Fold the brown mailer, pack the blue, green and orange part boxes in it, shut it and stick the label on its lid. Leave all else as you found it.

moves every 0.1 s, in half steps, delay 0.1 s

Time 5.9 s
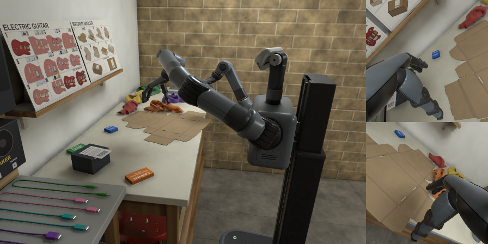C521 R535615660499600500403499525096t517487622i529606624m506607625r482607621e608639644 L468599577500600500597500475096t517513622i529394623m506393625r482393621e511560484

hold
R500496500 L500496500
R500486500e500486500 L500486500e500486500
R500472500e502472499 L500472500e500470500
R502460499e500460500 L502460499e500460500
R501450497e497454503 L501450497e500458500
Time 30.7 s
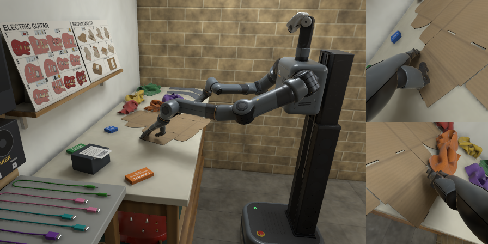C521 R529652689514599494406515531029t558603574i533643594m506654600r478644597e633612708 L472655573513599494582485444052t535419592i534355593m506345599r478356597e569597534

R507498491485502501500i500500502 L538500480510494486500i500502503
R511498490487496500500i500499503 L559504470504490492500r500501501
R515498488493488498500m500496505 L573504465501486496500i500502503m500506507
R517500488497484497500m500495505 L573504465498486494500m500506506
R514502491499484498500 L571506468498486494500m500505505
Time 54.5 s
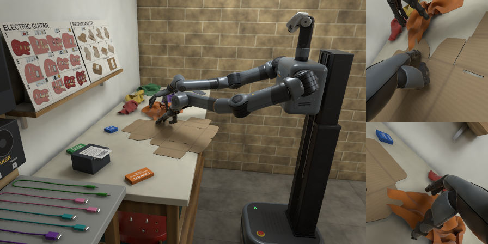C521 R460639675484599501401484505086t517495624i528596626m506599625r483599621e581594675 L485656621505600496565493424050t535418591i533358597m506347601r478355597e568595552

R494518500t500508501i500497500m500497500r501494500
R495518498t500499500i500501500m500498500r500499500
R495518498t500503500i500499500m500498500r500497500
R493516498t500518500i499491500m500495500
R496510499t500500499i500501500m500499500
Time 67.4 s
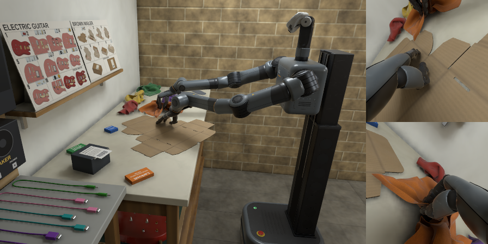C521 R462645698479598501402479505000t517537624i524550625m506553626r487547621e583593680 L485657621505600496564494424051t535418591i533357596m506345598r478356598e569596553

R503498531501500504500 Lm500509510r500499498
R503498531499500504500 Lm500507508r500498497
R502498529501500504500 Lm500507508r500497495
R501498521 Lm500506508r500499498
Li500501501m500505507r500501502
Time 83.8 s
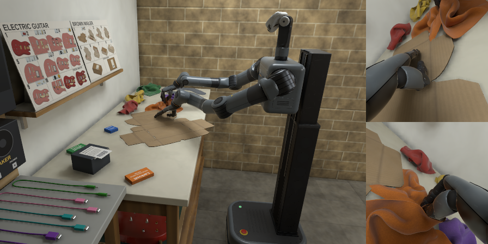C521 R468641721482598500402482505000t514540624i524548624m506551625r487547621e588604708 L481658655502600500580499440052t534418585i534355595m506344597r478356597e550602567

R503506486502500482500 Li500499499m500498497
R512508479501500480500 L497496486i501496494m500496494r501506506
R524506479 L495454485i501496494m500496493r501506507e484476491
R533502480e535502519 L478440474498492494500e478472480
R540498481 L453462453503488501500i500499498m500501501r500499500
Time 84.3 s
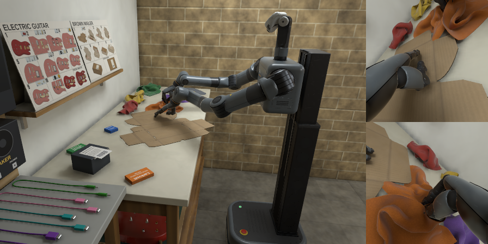C521 R473643716493600501400493505000t514540624i524548624m506551625r487547621e590603710 L479651652504600498582495443054t534418585i534354592m506341593r479361603e547599564

R541500483 L434492434504486505500i500500501m500502503r500496496
R536506483 L426506429504486505500m500502503r500496495
R534510482497502499500 L435522445504488505500r500497496
R534512483 L458542472504492505500i500503503m500501500
R537514485 L478550493
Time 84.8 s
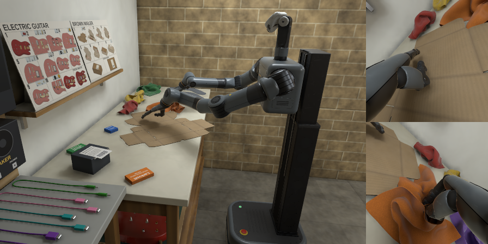C521 R483644711493600500400493506000t514540624i524549624m506551625r487547621e601605713 L462655637500600503588501453051t534418585i534355594m506345599r478356598e546599560

R537514485 L494544500
R531514491 L500530500m500496495
R523512505 L501522497m500495494
R516510515 Lm500496493
R514510522 Lm500496493r500502503
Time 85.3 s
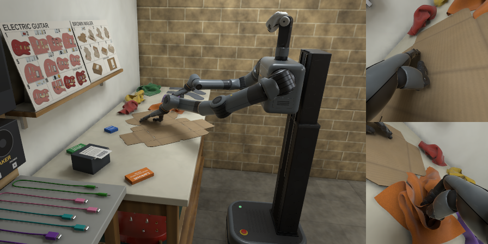C521 R491646710492600500400492506000t514540624i524549624m506551625r487547621e608606715 L461660638497600504588504452052t534418585i533357595m506342594r478354595e548600563

R517510524 Li500502503r501504506
R517510524 Li499504506m500496494r501507508
R519510523 Lm500499499r501508509
R520510525 Li499506507m500502504r501505506
R520512527 Li500502503m500505507
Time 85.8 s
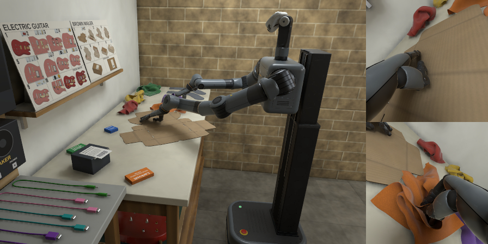C521 R495647714492600500401492506000t514540624i524549624m506551625r487547621e613605716 L461660638496600504587505451052t534418585i533358597m506340592r478356597e548600562

R518510527 Li500497496m500505507r500502502
R518510527 Li501496494m500501501r500499498
R520512527 Lm500497496r500496494
R520510527 Li501496494m500496493r500497495
R520510525 Li501496494m500496493r500500499
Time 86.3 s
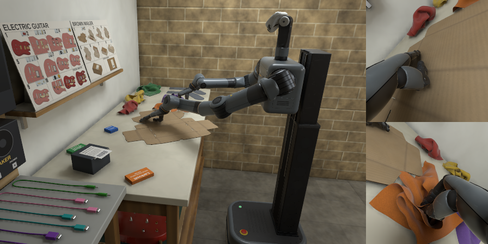C521 R500647719492600500400492506000t514540624i524549624m506551625r487547621e618603718 L461661638497600504587505452053t534418585i534355594m506341594r478352592e548601562

R514510521 Li501496494m500497495r500504505
Li501496494r501505507
R503508508 Li501496494m500499498
Li500500499m500502503r501505506
Li500504505m500504506r501506507
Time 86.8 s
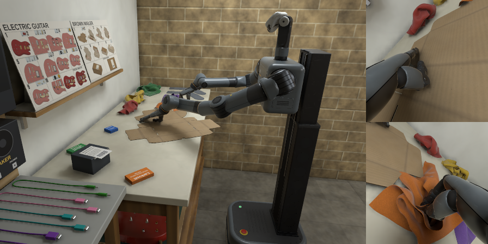C521 R502647722492600500400492506000t514540624i524548624m506551625r487547621e619602718 L461661638498600503588504452056t534418585i534350587m506340592r478354595e548600563

R501508502 Lm500504506r501506507
Lm500504506
Li500497495r501505506
hold
R501506502 L503508497r500504505
R495490493 L509480501498502494500i500497495m500502503r500504504
R489470483 L517442507498506494500i500499498m500502502r500502502
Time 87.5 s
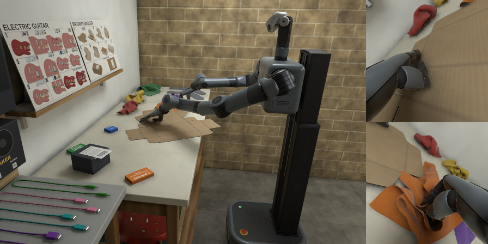C521 R502647722493600500400493506000t514540624i524548624m506551625r487547621e619602719 L461660638497600503588504452053t534418585i534354593m506343596r478357599e547600561

R475464483501506502500 L533436522497516497500i500499499r500497496
R461470493502512506500 L553456536497526497500r500497496e491490482
R452486502501516508500 L562472544497532499500i500499499m500498497r500498497e493494487
R446494509501516510500 L561478546497534499500i500501501m500497496
R444498509503516509500 L564480547497534499500r500499499
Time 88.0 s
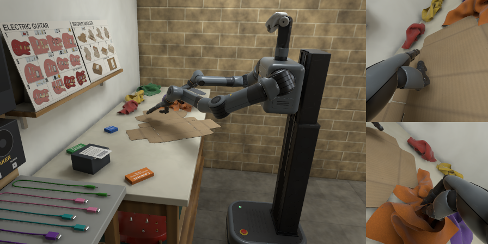C521 R492641720489599502402489515000t514540624i524548624m506551625r487547621e610604716 L473648646499600501576501435051t534418585i534354593m506347602r478357598e545599557

R445498507503516508500 L563478545497534499500i500502502
R446498502500512506500 L562478544499534498500i500502503
R444500499502508506500 L565478545499532498500i500502502
R443500495 L563480545497532499500m500499498
R444502492 L560480544497532499500i500499499
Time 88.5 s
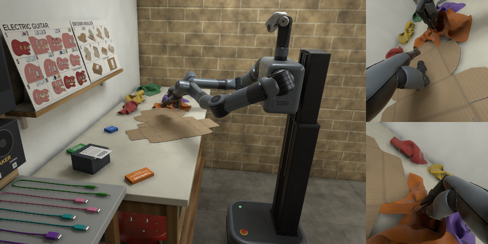C521 R476641721484599504405483526000t514540624i524548624m506551625r487547621e596607710 L491642659500600500551500414050t534418585i533357597m506345600r478356597e545597559

R464502494 L540486528499522498500i501496495
R489500498 L515494512m500497496
Li500499498
hold
R500500500 L499500498i500501502m500498498
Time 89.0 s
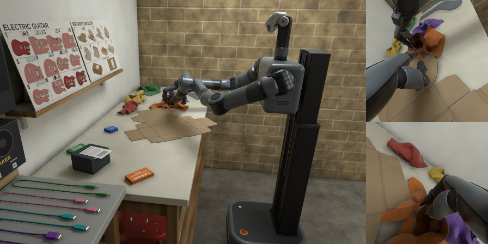C521 R470641720484599505405483526000t514540624i524548624m506551625r487547621e591607708 L498639664501600499539499408051t534418585i534356595m506345600r478356597e545596561

Li500502502
hold
R502496499 Li500501501m500502502
Lm500503503
hold
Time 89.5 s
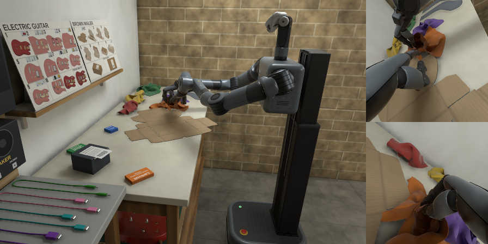C521 R470640720483598505405483526000t514540624i524548624m506551625r487547621e591606708 L498639664501600499539499408050t534418585i533357596m506346600r478356597e545596561

hold
hold
Lt496528527i497529522m500541524r504542524
Lt487579539i495546528m500555523r505546523
Lt485578534i496537522m500543516r504540517
Lt486563514i498517509m500516503r501511504
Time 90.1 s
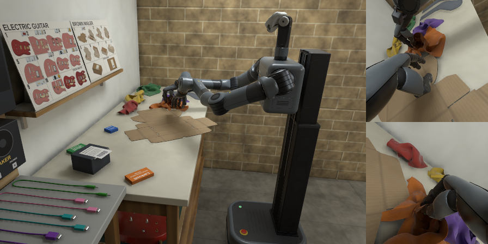C521 R470640720483599505405483526000t514540624i524548624m506551625r487547621e591606708 L498639664501600499539499408064t525476624i529395622m506396624r482399620e545596561

Lt493535498i500499501m500497500r500496501
hold
Lt499510498r500495500
Li500499500
hold
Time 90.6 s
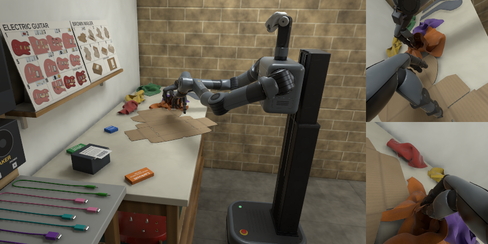C521 R470640720483599505405483526000t514540624i524548624m506551625r487547621e591606708 L498639664501600499539499408096t517512622i529394623m506393624r482393621e545596561

hold
L475534513500490500500t500495501i499509501m500505500r500505500
L456566524500482500500t500490501i499514501m500511500r501510500
R500502500 L467564520500486500500t500485501i499514500m500513500r501512500
L488548508t500488501i500505500m500512500r501512500
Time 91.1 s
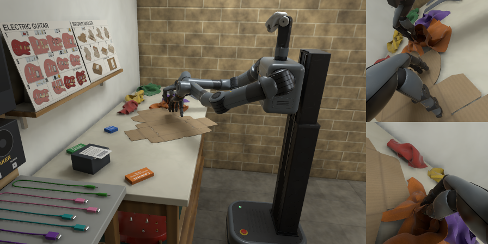C521 R470640720483599505405483526000t514540624i524548624m506551625r487547621e591606708 L491650667501600499547498412083t517505623i528408625m506403624r483402621e548596570

L498536501i500504500m500505500r500505500
L502540495m500505500r500505500e499500504
L501544496t500496498
R491508505 Lt501490501i499509500m500507500
R484508508 Lt502473500i499516500m500511500
